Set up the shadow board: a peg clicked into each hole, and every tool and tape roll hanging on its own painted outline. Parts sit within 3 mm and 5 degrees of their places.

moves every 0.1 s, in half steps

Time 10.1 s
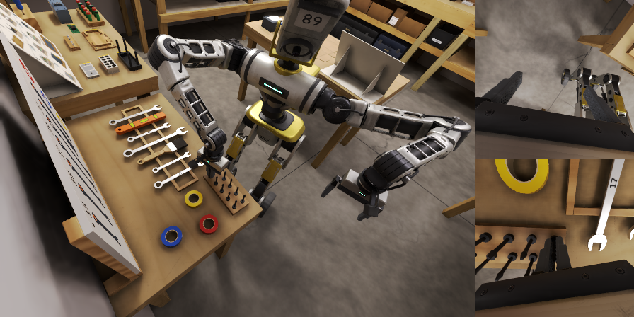C552 R505685370500600500419500559007e464588411 L607641323500600500419500558110e669588359

hold
R500496500
R498478500
R492458500498500501500
R459438500485502511500
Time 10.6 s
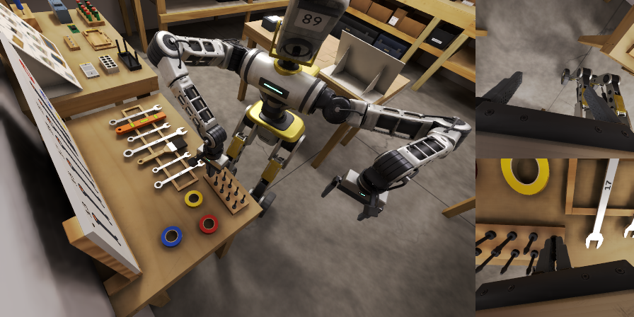C552 R505680370499600499419500559007e463585413 L607641323500600500419500558110e669588359

R420426499472506522500
R393422500462508528500e461456591
R382426504459508531500e447488606
R376430509461508534500e443518614
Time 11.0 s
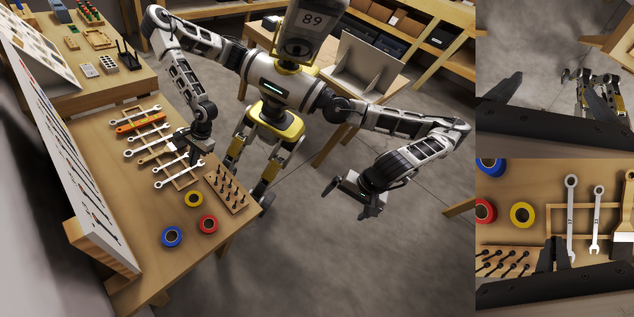C552 R484664370480595475422501563007e454577432 L607641323499600500419500558110e669588359

R375430513463508532500e453528616
R376432517466508531500e460538622
R378430519468508531500e473538617
R377432523470508530500e484546614
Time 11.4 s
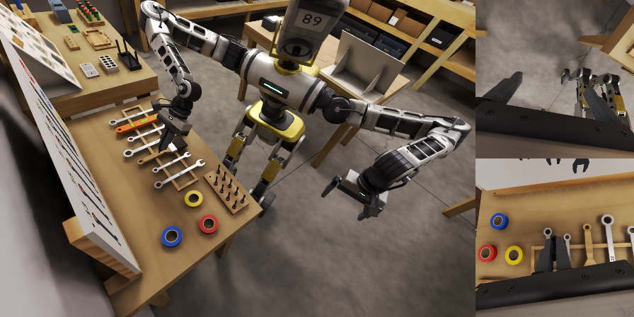C552 R458649373458578454426500567007e446584458 L607641323499600500419500558110e669588359

R376430525470508530500e493550612
R378428528470508530500e503546604
R380428528470508532500e512538594
R382426529470508532500
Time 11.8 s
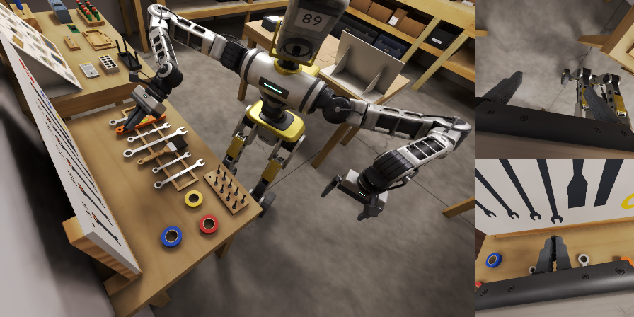C552 R431634379441555441430500571007e446593480 L607641323499600500419500558110e669588359

R382424529467508533500
R384420529466508537500
R388420530466508539500
R395422526468508537500
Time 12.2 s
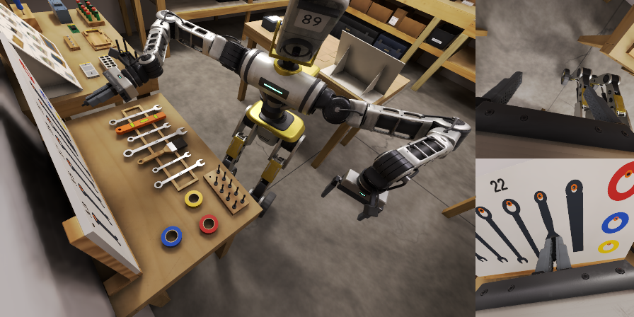C552 R406617385427522436434500575007e450602492 L607641323499600500419500558110e669588359

R405432520471508532500
R429456503482506522500
R455480491491502510500
R480492491497500503500
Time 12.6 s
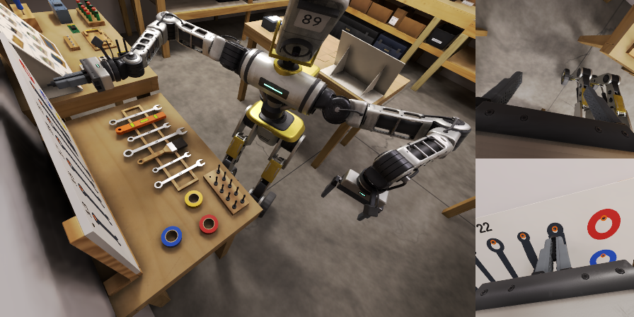C552 R390607386422501437437500578007e449602491 L607641323500600500419500558110e669588359

R493496496
hold
hold
R492500492
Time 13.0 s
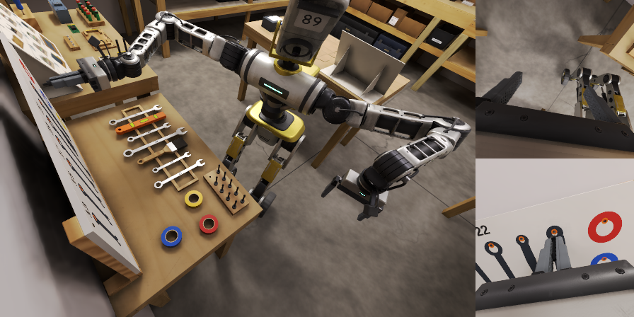C552 R389607386422500437437500578007e449602491 L607641323500600500419500558110e669588359

R483498486
R483498486
R486500488e496484484
R484500488e494486482
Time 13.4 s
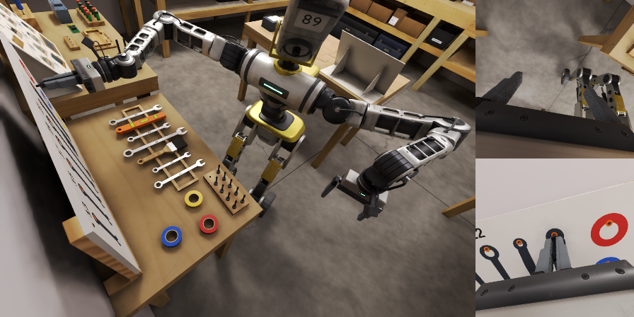C552 R386607383422500437437500578007e448599487 L607641323500600500419500558110e669588359

R481498485
R478502482
R474502479
R476502480
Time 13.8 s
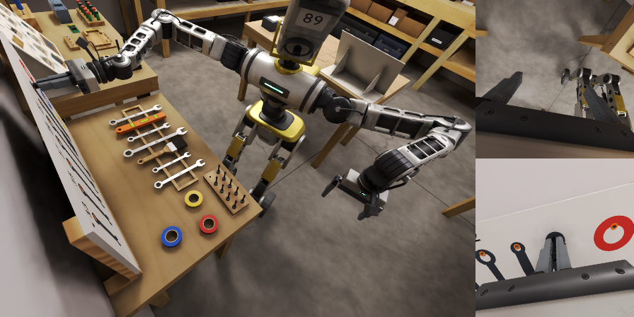C552 R383606381422500437437500578007e446598484 L607641323499600500419500558110e669588359

R484502488
R493500496
R502500500
R503500503
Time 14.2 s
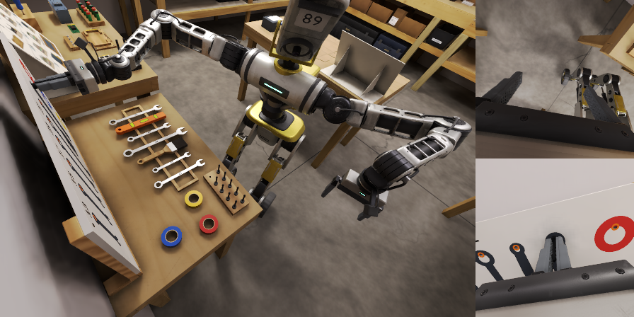C552 R383606381422500437437500578007e446598484 L607641323500600500419500558110e669588359

hold
hold
R502500500500500500519
hold
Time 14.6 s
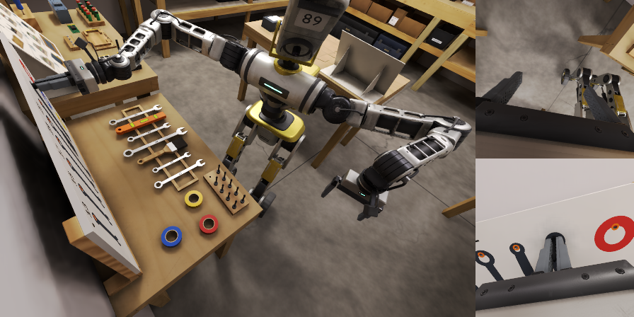C552 R383606381422500437437500578024e446598484 L607641323500600500419500558110e669588359

hold
hold
R505500503
R524500520
R547502536
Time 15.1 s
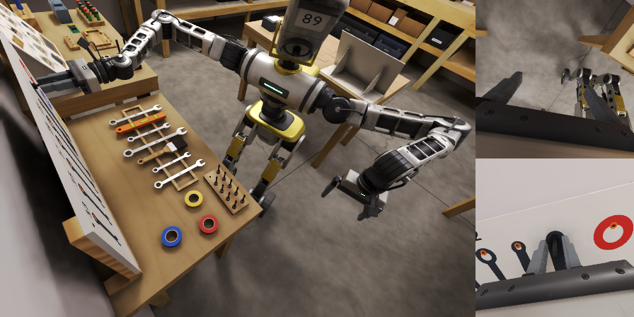C552 R385606382422500437437500578026e447599486 L607641323500600500419500558110e669588359

R577510548505500495500
R604524544512500486500
R618544523520500476500
R622564499527500465500
